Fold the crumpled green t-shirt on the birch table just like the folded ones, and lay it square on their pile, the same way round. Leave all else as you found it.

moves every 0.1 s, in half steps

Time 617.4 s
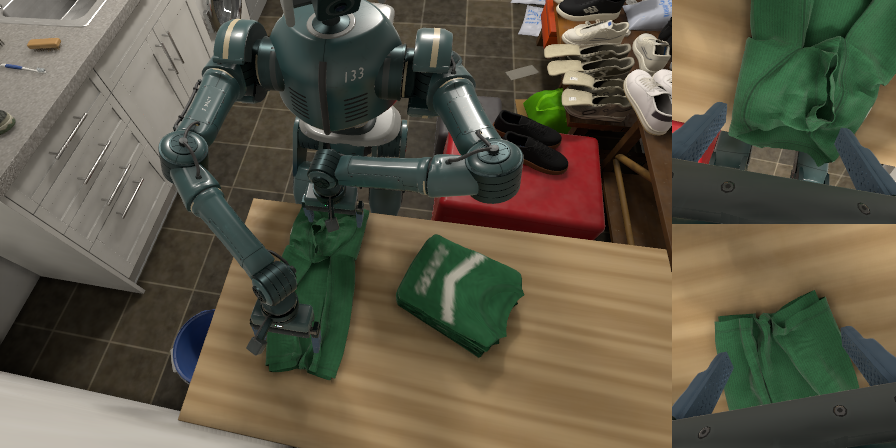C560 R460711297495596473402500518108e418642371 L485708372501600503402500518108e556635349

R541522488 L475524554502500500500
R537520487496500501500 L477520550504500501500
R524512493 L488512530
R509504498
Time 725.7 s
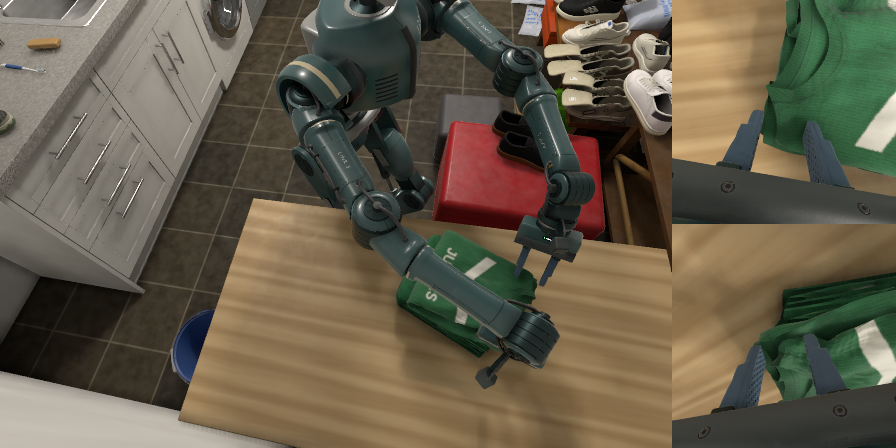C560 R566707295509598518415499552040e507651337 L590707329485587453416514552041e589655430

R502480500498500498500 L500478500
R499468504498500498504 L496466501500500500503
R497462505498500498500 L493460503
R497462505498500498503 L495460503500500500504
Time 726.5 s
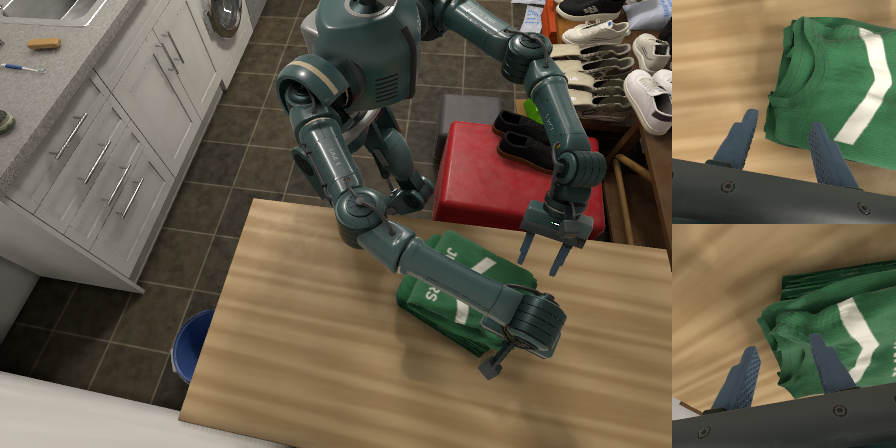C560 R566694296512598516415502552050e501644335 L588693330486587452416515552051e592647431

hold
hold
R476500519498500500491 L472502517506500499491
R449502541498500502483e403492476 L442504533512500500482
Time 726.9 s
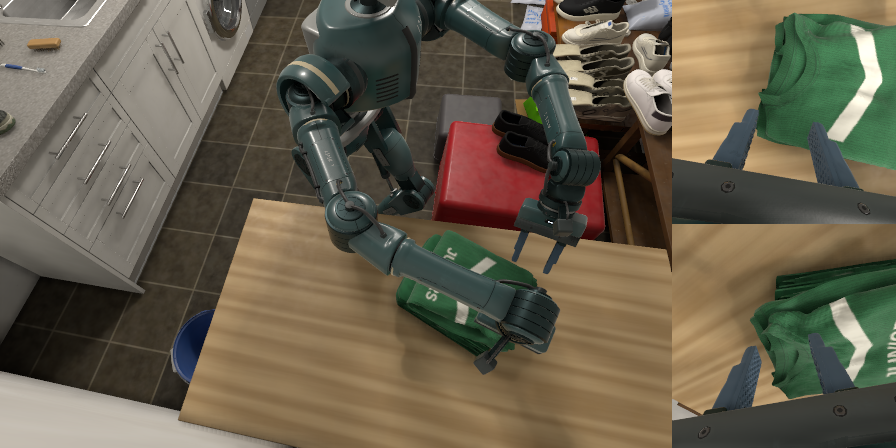C560 R563694299512598515415503552044e497645334 L584694332486588455416513552046e593646432

R435500546498500502500 L431504539512500500500
R437502548498500502485 L433504539512500500482
R439502547498500502500 L435504538514498501500
R437502546498500502490 L433504539514498501491
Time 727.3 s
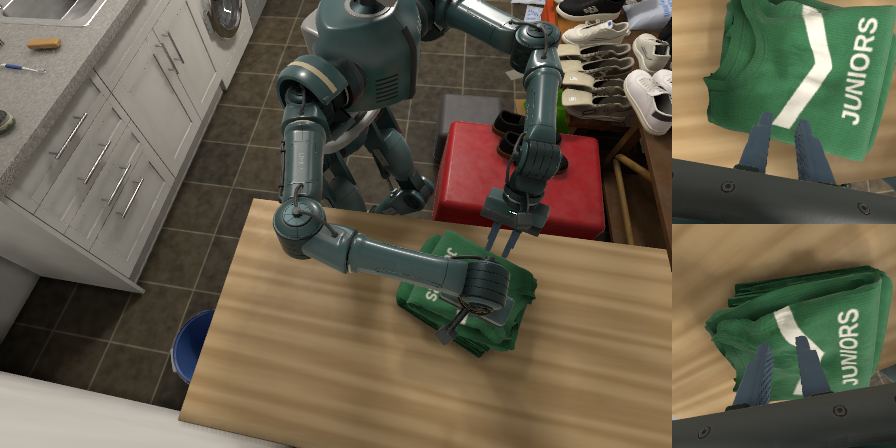C560 R551694309511599513415503552024e476644331 L571695340486592463415508553024e596643434

R438502544499500504500 L431504539514500501500
R442502543499500504493 L435506538514500501493
R454510533 L449512528510500502500
R469516522502500502493 L463520521505500503493
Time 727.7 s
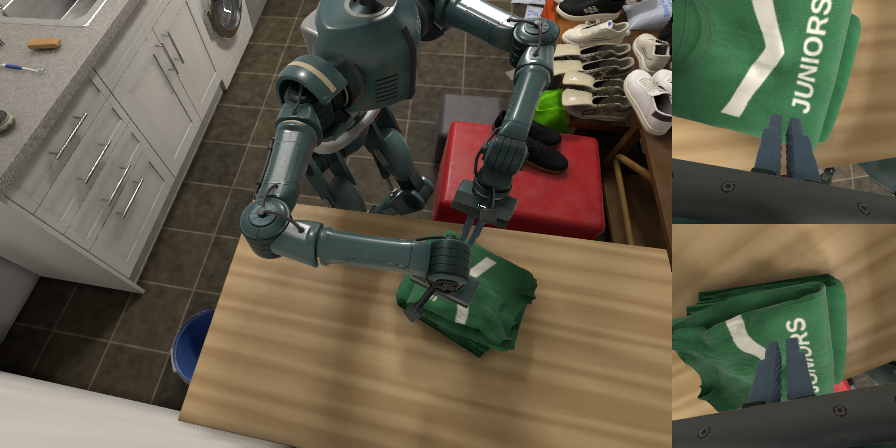C560 R538696318510599511415502552002e462645332 L556697348485595472415503553003e594641433

R476520516 L470524518503500505500
R479520514502500502500 L474522517
R484512507 L483512511
hold
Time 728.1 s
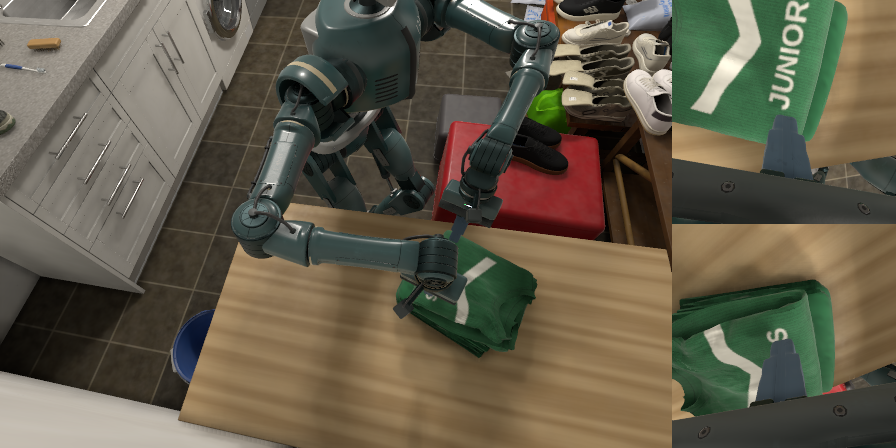C560 R534699321508599512415501552000e457646333 L552700351484595472415501553000e595643434

R500500500
hold
hold
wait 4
R500514500502500500500 L498514500500500502500
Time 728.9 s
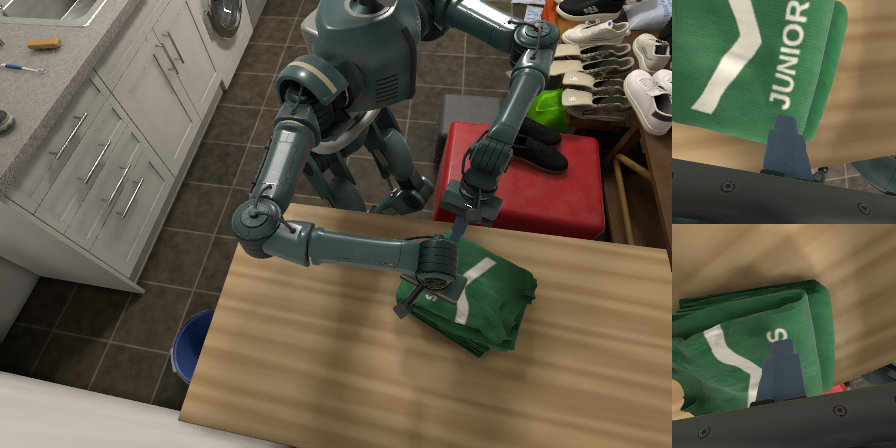C560 R534699321508599512415501552000e457646333 L552700351484595472415501553000e595643434

R498528502 L498526500
R496534501 L500530498
R496532501 L500526498
R498528500 L498522500
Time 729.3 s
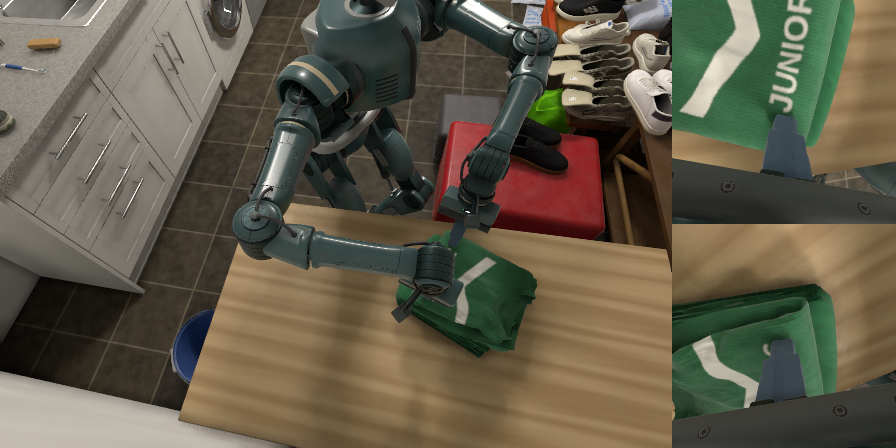C560 R534706321508599513415500553000e457648333 L552706351483595472415500553000e595646433

R500522500500500502500 L500518500
R500518500 L500516500
R500516500 L500514500
R500510500 L500510500
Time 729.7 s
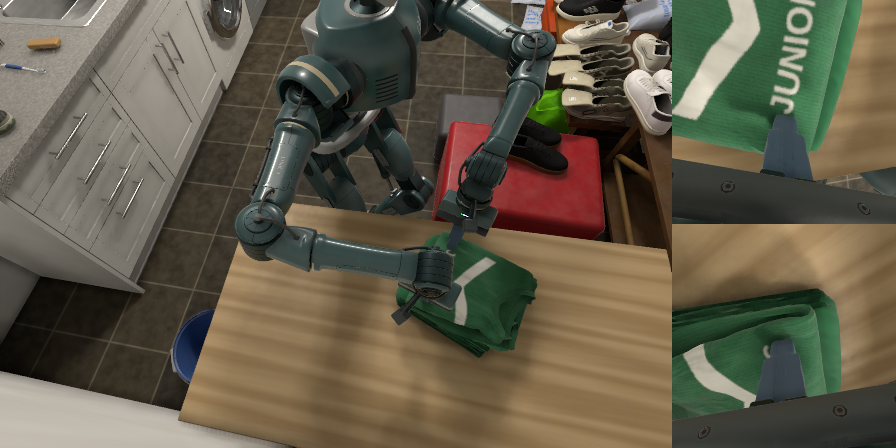C560 R533710321507599513415499552000e458649333 L552710351483595472415500553000e595648433

L500504500
hold
hold
R500506500500500498500 L500502500
R500510500 L500506500502500500500
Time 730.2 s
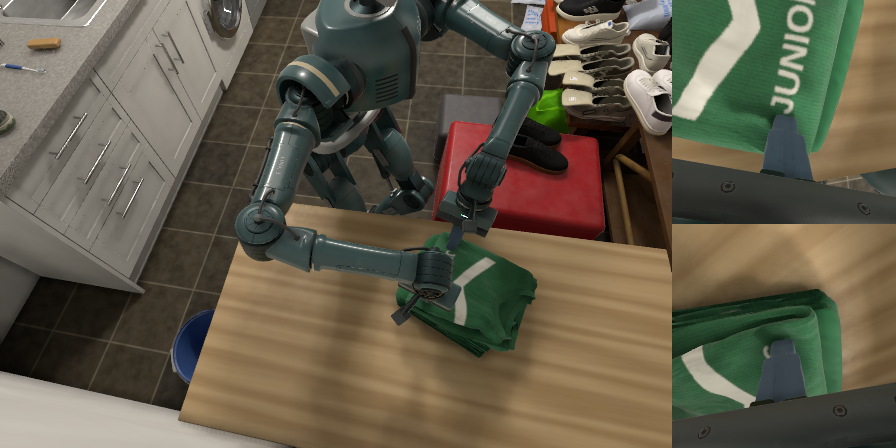C560 R534711321508599513415500552000e457649333 L552710351483594472415500553000e595648433

R500508500 L500506500
hold
hold
R500504498 L502502500
R500506498 L502504500498500500500
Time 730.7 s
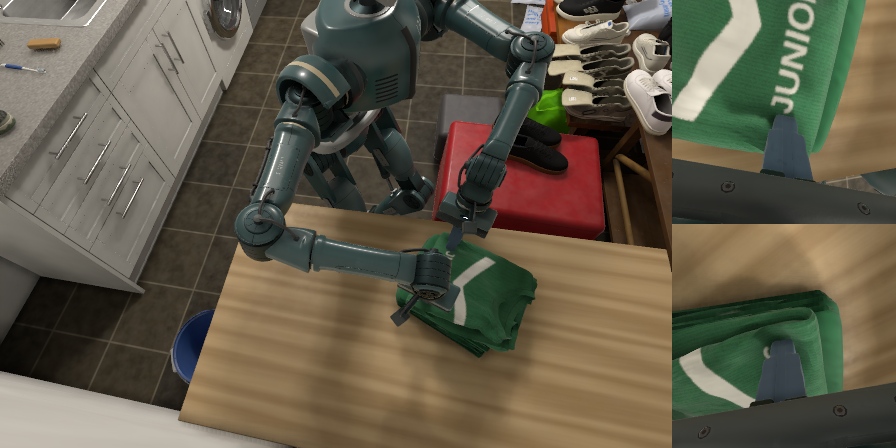C560 R533712321508599513415500552000e457650333 L552711351483595473415499553000e595649433

R500506500
hold
hold
R498506498 L500504500
R498508498498500502500 L500506498
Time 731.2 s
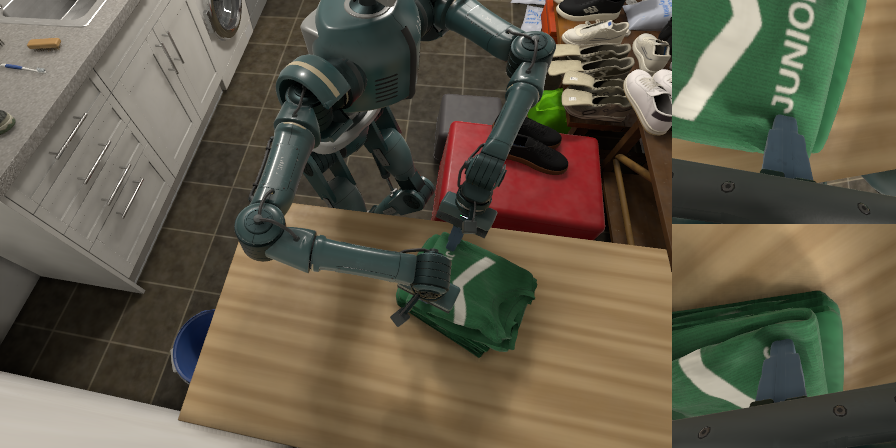C560 R533712321508599513415500552000e457650333 L552712351483594472415500553000e595649433

hold
hold
hold
R496506501 L498504502
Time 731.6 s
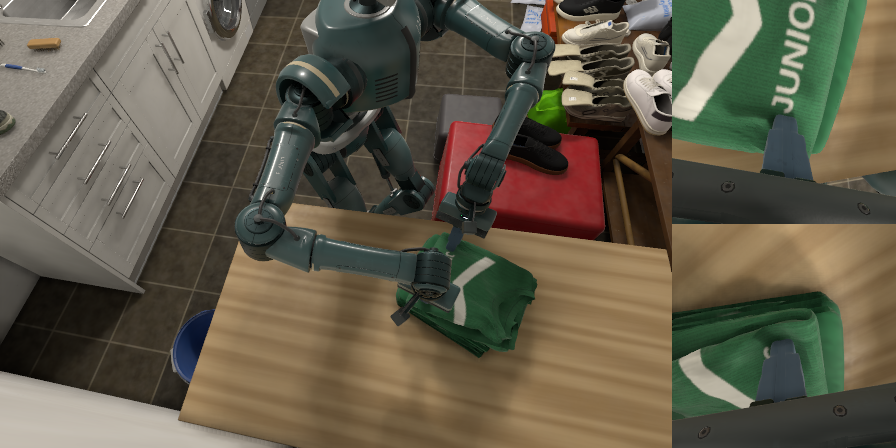C560 R533712321508599512415500552000e457650333 L552712351483594472415500553000e595649433

R493508503502502500500 L495504503502500498500
R493508503 L493504503
R491508504 L491504502e495490497
R489508506e494494501 L491504504e498496500
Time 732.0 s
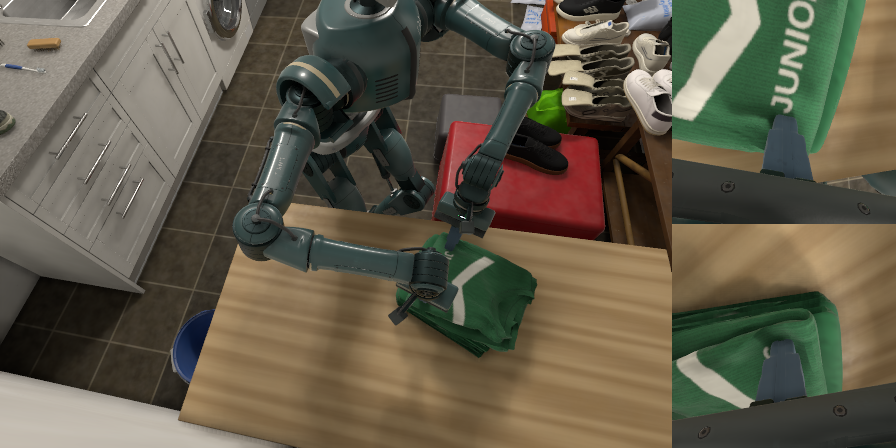C560 R533712321509599512415501553000e456650333 L551712352484595472415501552000e594648433

R489508506 L491504504
L493504503
hold
L496504501
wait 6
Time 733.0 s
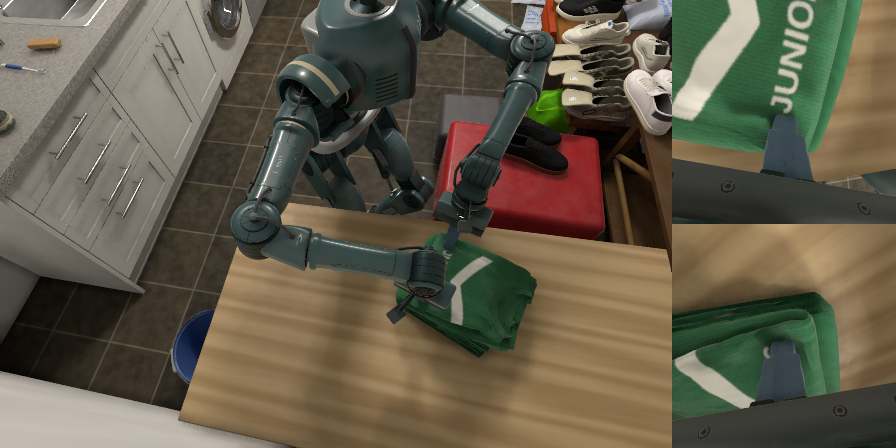C560 R532712322509599512415501553000e455649334 L550712352484595473415501552000e594648433

R496494501 L496490501
R496480501500498500500 L498476500500500500500
R498470500 L498468500498500498500
R498466500498500498513 L500468500496500497513
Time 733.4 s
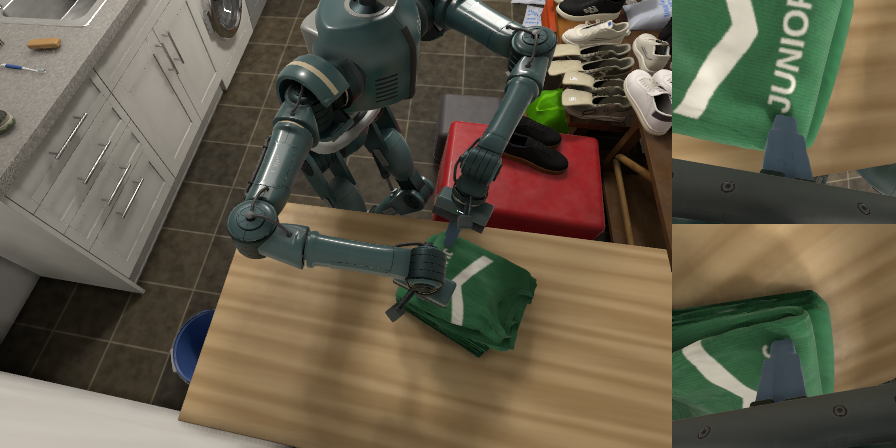C560 R531707322509599512415501553000e454648334 L550707352485595472415502553000e595645433

R495478503499500496500 L495480503497500495500
R490492508497500493526 L489492506497500495523
R488498508495500493500 L484498507495500493500
R486498507495500493521 L486498509495500493518
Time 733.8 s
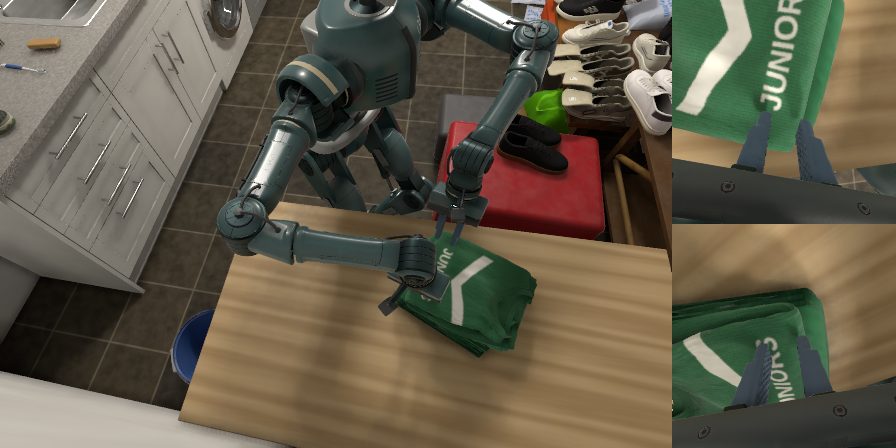C560 R529705323513599509415507552030e450648335 L547705354489594469415507552031e595642433

R486498507497500493500 L486498509497502493500
R488500508497500493500 L488500508497500493500
R493510505497500495500 L491510504497500495500
R495520503498500498500 L498520502496500497500
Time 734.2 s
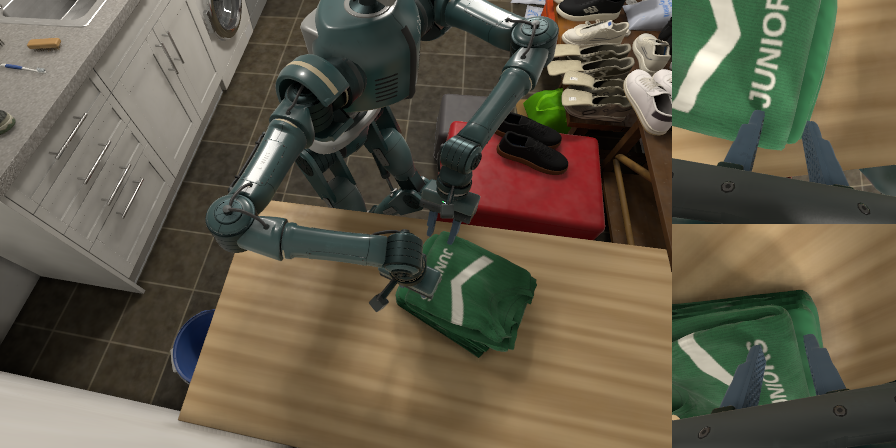C560 R527706325518598507416511552039e445648337 L545706355493594467416512552039e594640433

R498526502498500498500 L500526500498500498500
R498528502498500498500 L500526500498500498500
R498526500499500496500 L498524502498500498500
R498524500 L498522502498500498500
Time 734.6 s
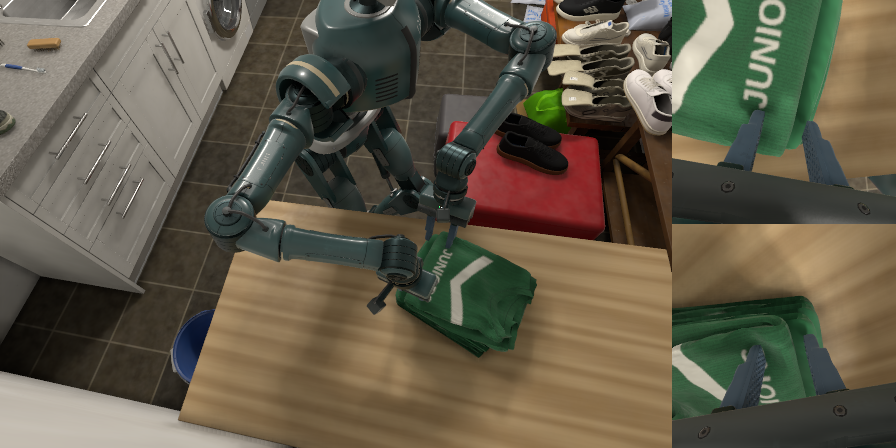C560 R527712325520598506416514552039e443650338 L545711355494594465416514552039e593642432

R500516502498500498500 L498514500498500498500
L500506500
hold
hold
R502504498500500500495 L502500498500500498495
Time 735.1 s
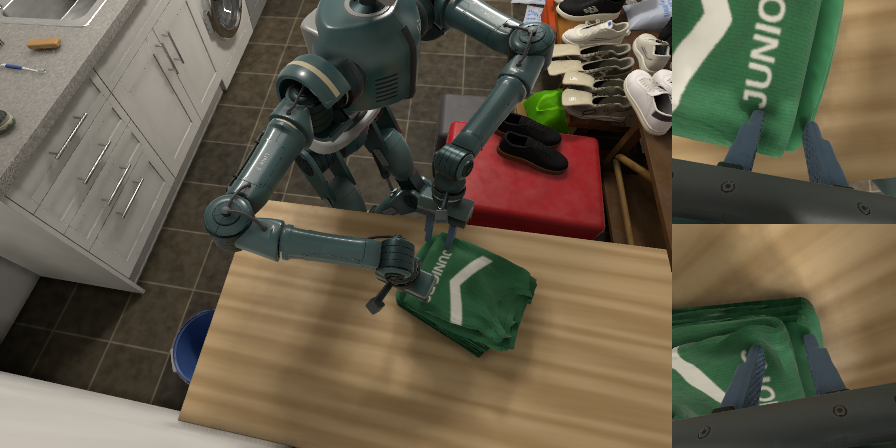C560 R527713325521598505416516552039e443650338 L545713355495593465416516552039e593643432

R507504495498500498490 L505500495499500496491
R509502496498500498500 L507500495497500495500
R507502497498500498495 L507500495497500495495
R507502495497500495500 L509500494497500495500
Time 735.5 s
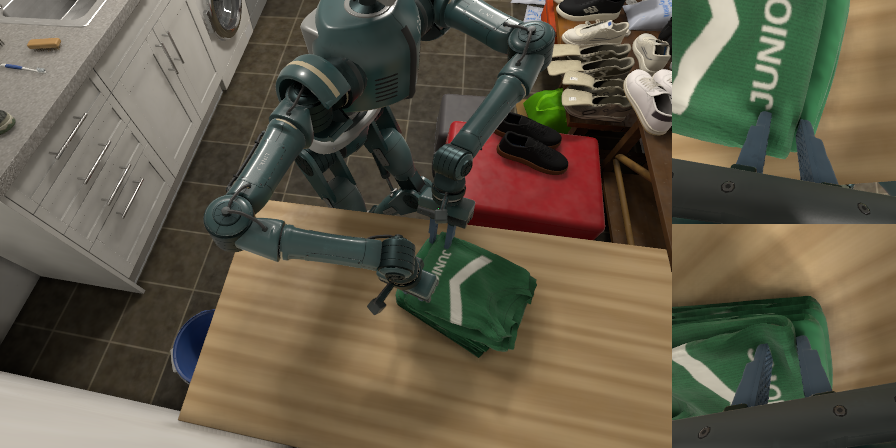C560 R528713324524597503416519552025e443650338 L546712354499593463417519552026e593642432

R507504495497500495494 L507500495499500496493
R509502496497500495500 L507500495497500493500
R507502495495500493495 L507502495495500493496
R507502495494500491500 L507502495493500493500
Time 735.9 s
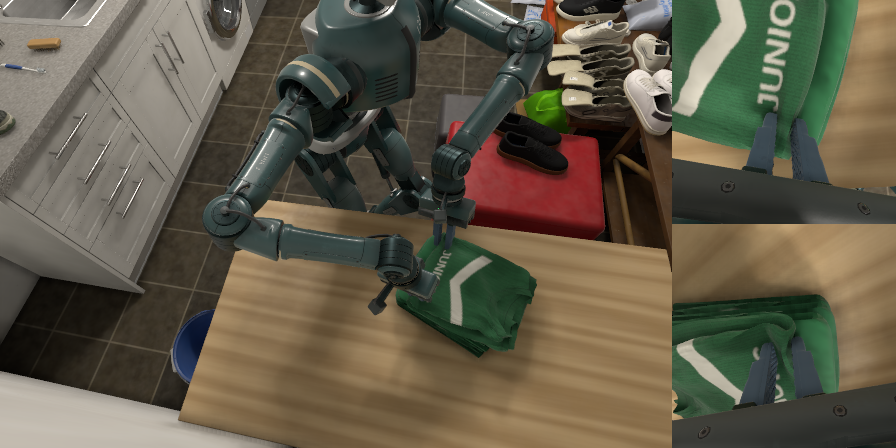C560 R530712323528596500417524551016e442650339 L548712353503592460418525551016e592641432

R507502495496500491494 L507502495494500491495e494488499
R507502495496500491500 L509502496496498491500
R505504495493500493496 L507502495496498491497
R505502495495500495500 L505502497497500493500
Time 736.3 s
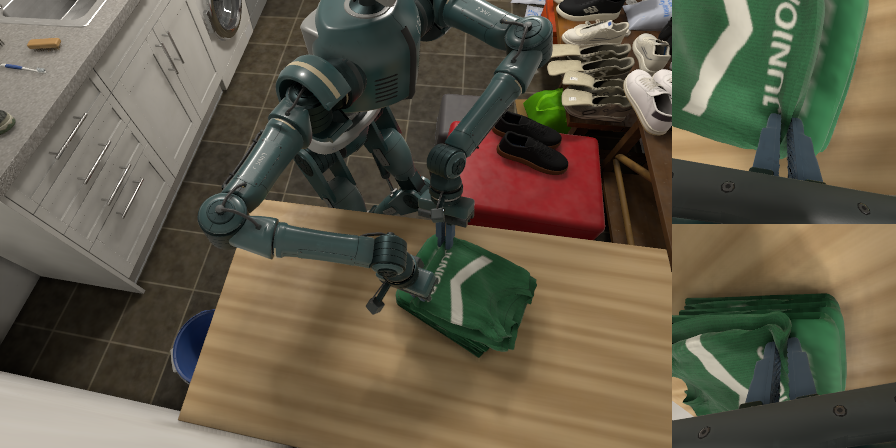C560 R531712322535594496419532550009e440651340 L549712353509590456419532550009e591639431

R503504496499500496497 L504502499499500496497
R503506496499500496500 L502502498499500496500
R500506498498500498500
R500506498498500500500 L502502498498500498500
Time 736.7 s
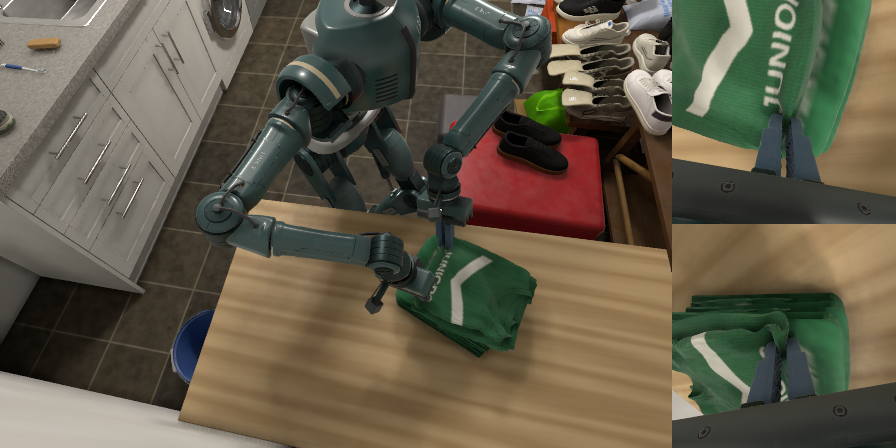C560 R531712322537593495420535549008e438651341 L549712353511589455421535550007e590638431

R500506498498500498500 L502502498496500497500
hold
hold
hold
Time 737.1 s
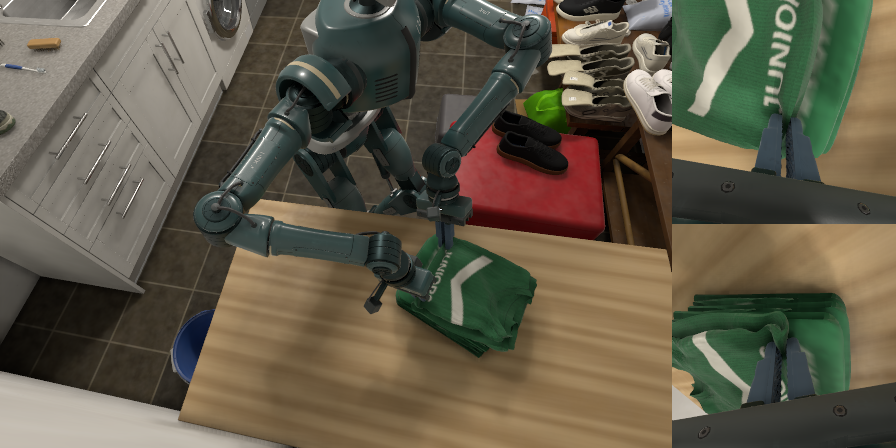C560 R531712322539592494421537549008e438651341 L549712353512588454421537549007e590638431

R500502498 L502496498
R500498498498500500500 L502492498500498498500
R500494500496500499500 L502492500499498496500
R498492500 L498492500
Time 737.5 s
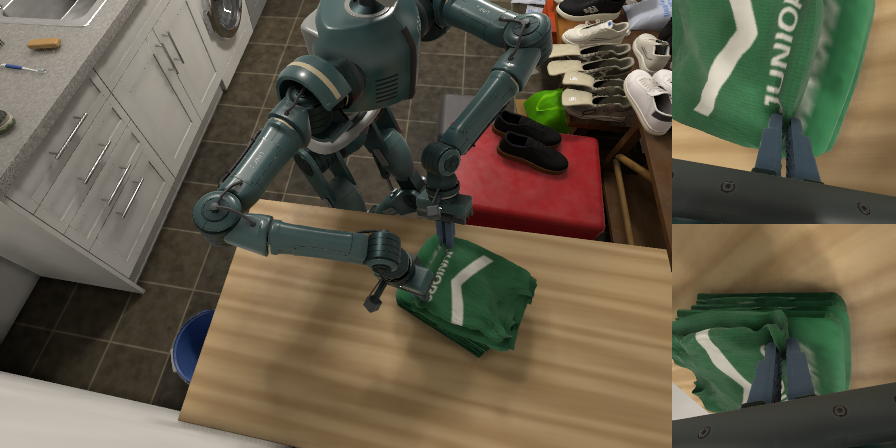C560 R531711322539592493421538548007e437651341 L550710353514587454421539548007e589637431

R496494501498502498500 L496494501
R495498503 L493498503498500498500
R493500503498500498500 L493500505
R493502503 L493500505498500498500
